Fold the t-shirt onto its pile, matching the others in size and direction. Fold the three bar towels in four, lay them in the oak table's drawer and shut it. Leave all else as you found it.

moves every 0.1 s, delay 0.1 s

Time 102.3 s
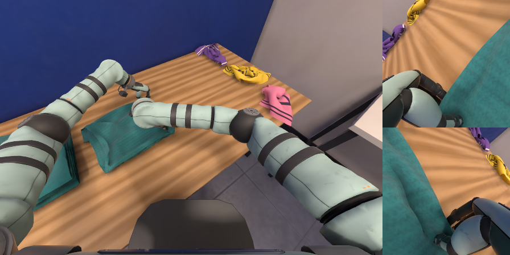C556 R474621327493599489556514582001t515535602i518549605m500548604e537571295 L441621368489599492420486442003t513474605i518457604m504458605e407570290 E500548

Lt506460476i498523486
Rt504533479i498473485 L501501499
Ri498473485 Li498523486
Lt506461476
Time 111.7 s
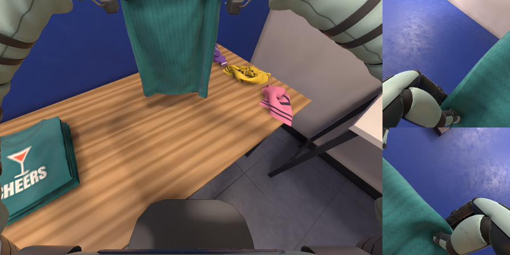C556 R515518358469568567471427561000t517535603i518548606m506547605e600533291 L460518358515568572486573433001t513472605i518458606m503458607e392545285 E500548

hold
hold
hold
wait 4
B499501501
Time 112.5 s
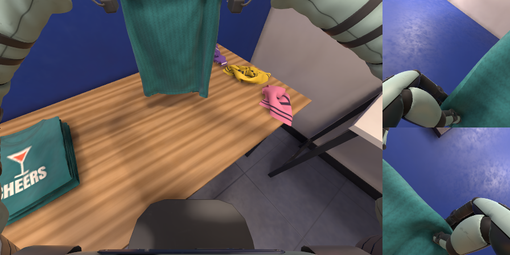C556 R515518358469568567471427561000t518535603i518548606m506547605e600533290 L460518358515568572486573433001t513472605i518458606m503458607e392545285 E500548

hold
L499498498
hold
B499501501
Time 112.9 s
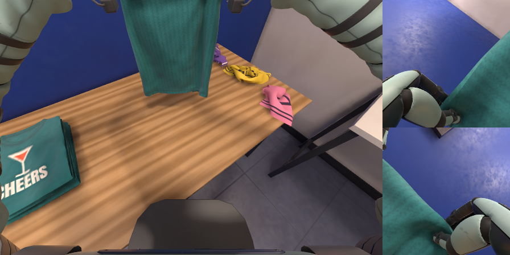C556 R515518358469568567471427561000t518535603i518548606m506547605e600533291 L460518358515568572486573434001t513472605i518458606m503458607e392545285 E500548

B499501502
B499501502
B499501503
B498502503
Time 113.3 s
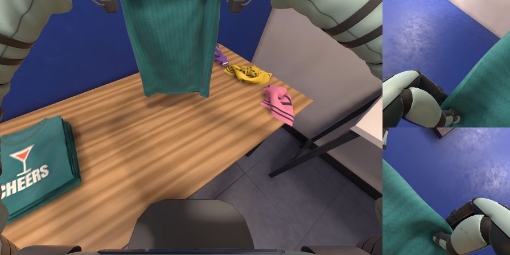C556 R515518358469568567471427561000t518535603i518548606m506547605e600533291 L460518358515568572486573434001t513472605i518458606m503458607e392545285 E500548

B498502503
B498502503
B498502504
B497503505
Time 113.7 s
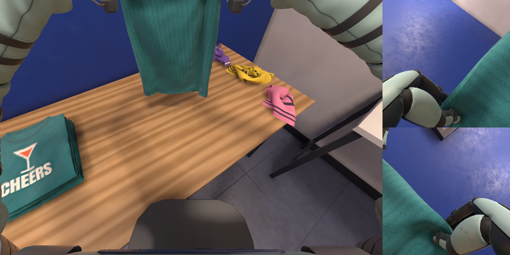C556 R515518358469568567471427561000t518535603i518548606m506547605e600533291 L460518358515568572486573434001t513472605i518458606m503458607e392545285 E500548

B497503505
B497503505
B497503505
B497503505
